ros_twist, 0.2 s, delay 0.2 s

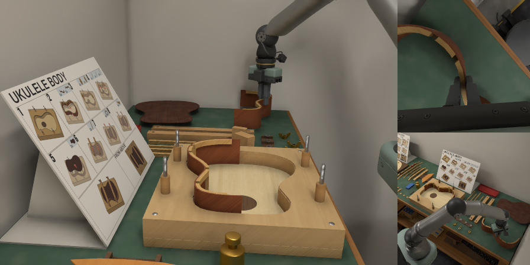R 426 -409 69, -1 0 -100, -76 65 1, 9. Base. Camera 545 995 398, 7 -95 -31, -100 -8 1

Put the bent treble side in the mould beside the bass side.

twist: {linear: {x: -0.001, y: 0.210, z: 0.128}, angular: {x: -0.01, y: -0.01, z: 0.05}}
gripper: {position: 0.000}
cmd_vel: {linear: {x: 0.000, y: 0.000}, angular: {z: 0.00}}
